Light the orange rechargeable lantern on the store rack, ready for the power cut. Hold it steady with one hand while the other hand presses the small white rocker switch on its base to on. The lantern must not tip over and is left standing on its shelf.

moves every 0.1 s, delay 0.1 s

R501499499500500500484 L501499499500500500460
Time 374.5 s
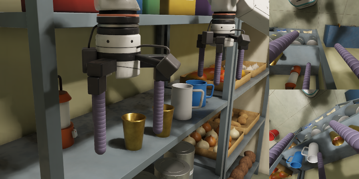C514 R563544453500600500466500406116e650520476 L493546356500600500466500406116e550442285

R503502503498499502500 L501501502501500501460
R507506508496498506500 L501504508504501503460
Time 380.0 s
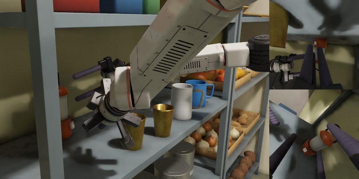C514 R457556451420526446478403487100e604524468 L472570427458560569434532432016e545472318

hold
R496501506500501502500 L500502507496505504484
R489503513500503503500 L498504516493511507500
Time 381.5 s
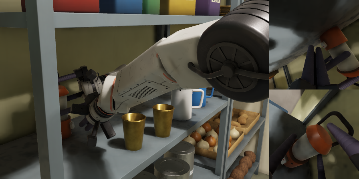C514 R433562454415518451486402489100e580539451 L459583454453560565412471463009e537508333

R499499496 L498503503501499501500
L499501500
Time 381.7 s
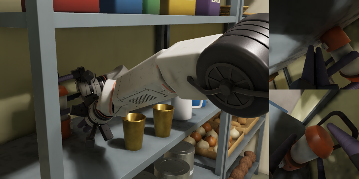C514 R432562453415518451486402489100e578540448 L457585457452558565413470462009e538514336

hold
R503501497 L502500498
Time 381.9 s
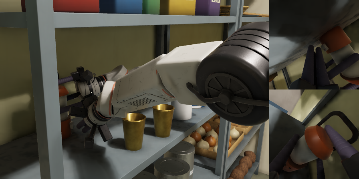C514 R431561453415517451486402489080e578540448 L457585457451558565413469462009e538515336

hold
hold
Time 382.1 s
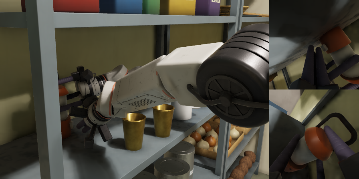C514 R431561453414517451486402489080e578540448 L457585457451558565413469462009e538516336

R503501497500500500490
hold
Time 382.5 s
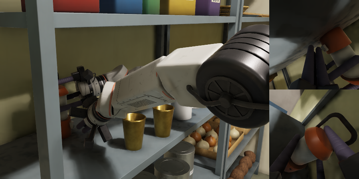C514 R431561453414517451486402489079e578540448 L457586457451558565413470462009e538516336

hold
L503497498
L504497498
hold
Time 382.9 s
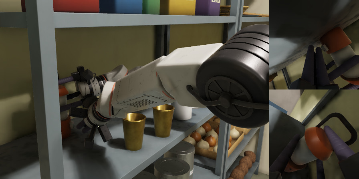C514 R431561453414517451486402490079e578540448 L457585457451558565413470462009e538515336

hold
R502501497
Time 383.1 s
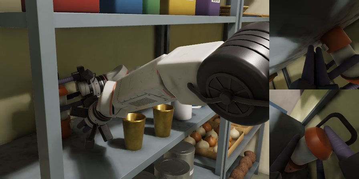C514 R431561453414517451486401489079e578540448 L457585457451558565413470462009e538515336

hold
hold
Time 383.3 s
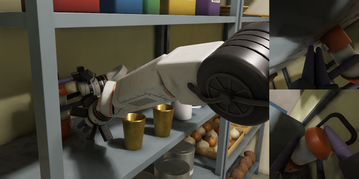C514 R431561453414517451486402490079e578540448 L457585457451558565413470462009e538515336

hold
hold
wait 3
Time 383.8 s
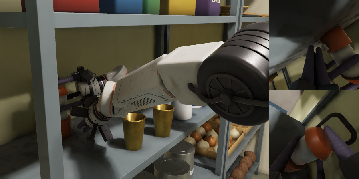C514 R431561453414517451487401490079e578540448 L457585457451558565413470462009e538515336

hold
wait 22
L497499500
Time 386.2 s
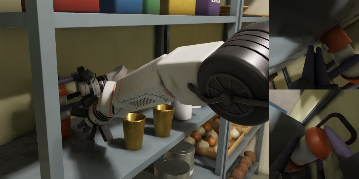C514 R431561453414517451487401490079e578540448 L457585457451558565413470462009e538515336

R502502497 L492500500
R503502497 L491501498500500500500
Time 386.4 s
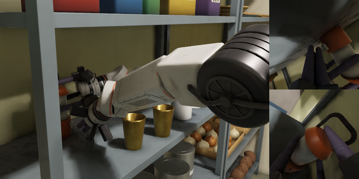C514 R431561453414517451487401490079e578540448 L457585458451558565413469462009e538517336

R504502497 L492502498
R505503497 L493502498
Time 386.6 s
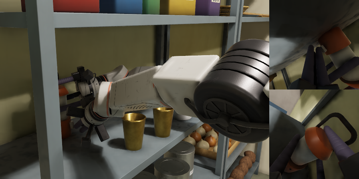C514 R432561453414516451487401490079e578541448 L454586458452559565412470462009e537524336

R505503497 L492501497
R505504497
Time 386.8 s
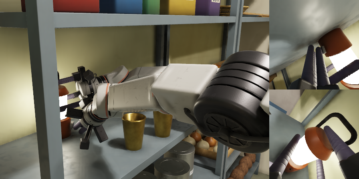C514 R432561453414515451489401489079e578541448 L454587458452559565412470462009e538525337

hold
hold
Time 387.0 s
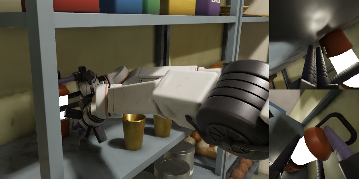C514 R432560453414515451490401488079e579541448 L453587459452559565412470463009e538528337

R504506498
hold
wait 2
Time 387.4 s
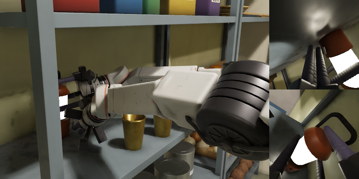C514 R432561453414515451490401488079e578541448 L453587459452558565412470463009e538528337

hold
hold
L495498495
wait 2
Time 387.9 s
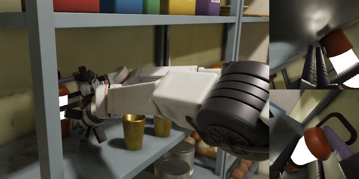C514 R432560453414515451490401488079e578541448 L453588459452558565412470463009e538528337

hold
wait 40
R502505498 L503496495
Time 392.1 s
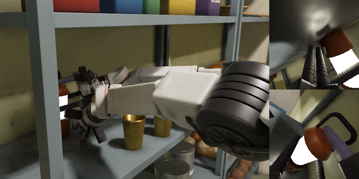C514 R432560453414515451490401488079e578541448 L453588459452559565412470463009e538528337

R501505498 L510495494
R501503497500501497521 L513494493
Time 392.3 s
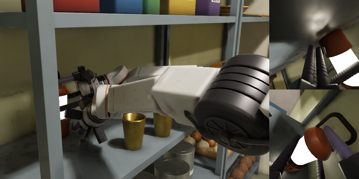C514 R431561453414516451487401489079e578541448 L454587458451558565413469462009e537526337

L511493493
R504501498500500500500 L508492493
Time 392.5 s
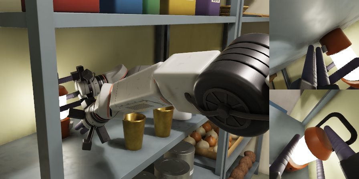C514 R431562452414518451486402489089e578540448 L456586457451558565413469462009e537518336

R505498500 L507493492
R511496502 L508491489
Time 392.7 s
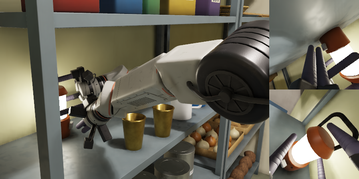C514 R432562453414518451486402489100e579540449 L457585456451558565413469462009e538512335

R521494508 L511488485499500499500
R532492514502499501500 L515483481498500498500
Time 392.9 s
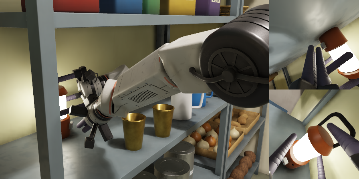C514 R434561454414518451486402489100e581540451 L458583454451558565413469462009e539509335

R540490519504499502500 L517479475497500498500
R542488522504499503500 L516477471497500498540
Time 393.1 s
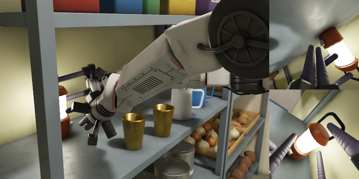C514 R442560459414518451487402487100e588540457 L461579449452560564412470462009e541500334

R540485524504499503500 L514476470497500498540
R534485523504498502500 L511478473497501498540
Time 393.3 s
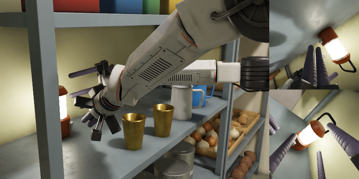C514 R453556466414517452490402483100e602539466 L465573441452562562412470462010e544485329

R529485522 L508483478498501498540
R521490515 L505489486499500498540
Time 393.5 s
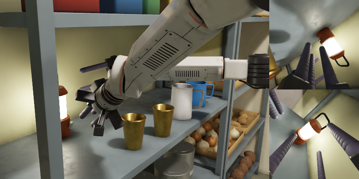C514 R458554470414517451491402481100e605538467 L467569438453563562412470463044e544482327

R510495506 L503496494499500499526
R502498500 L502499499
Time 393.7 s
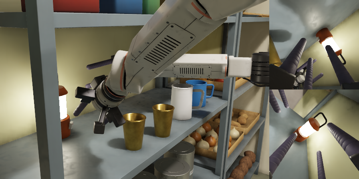C514 R462552473415518451491402481100e609536469 L468568435454564561412471463075e544478323

hold
hold
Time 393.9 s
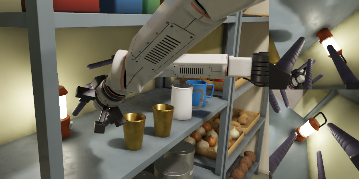C514 R462553474415518451491402481100e609536469 L467568436454565561411471464075e544478323

hold
hold
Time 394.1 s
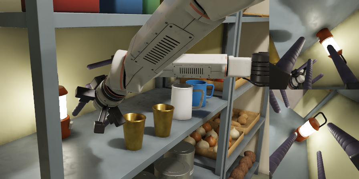C514 R462552473415518451491402481100e609536469 L467568436454565561411471464075e544478323

R502498498 L500499498
hold
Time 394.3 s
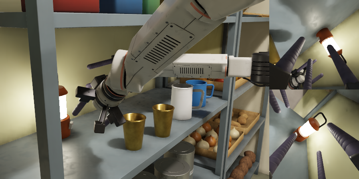C514 R462552473415517451491402481100e609536469 L468568436454564561411471464075e544478323

hold
L501499499
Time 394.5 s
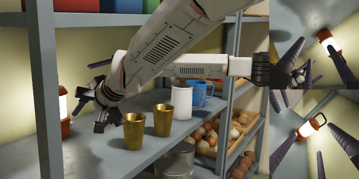C514 R462552473415517451491402481100e609536469 L467568435454565561411471464075e544479323

hold
R501498499
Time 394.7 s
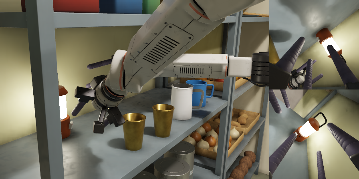C514 R462552473415517451491402481100e609536469 L467568436454565561411471464075e544479323

hold
R501498498
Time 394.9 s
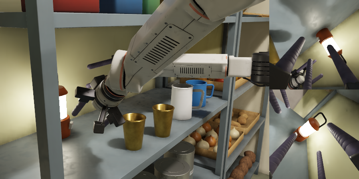C514 R462552474415517451491402481100e609536469 L467568436454565561411471464075e544479323

hold
hold
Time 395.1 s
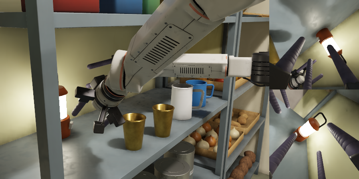C514 R462552473415517451491402481100e609536469 L467568436454565561411471464075e544479323

done
